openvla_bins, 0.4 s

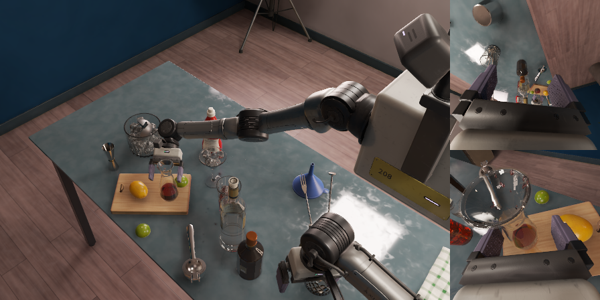R -210 97 1533, -8 96 -27, -100 -7 7, 88. L 168 271 914, -9 64 76, -98 6 -16, 94. Base. Camera 1277, 0 -70 -72

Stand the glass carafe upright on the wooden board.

131 76 111 139 129 127 239 128 128 128 128 128 128 255 128 128 128
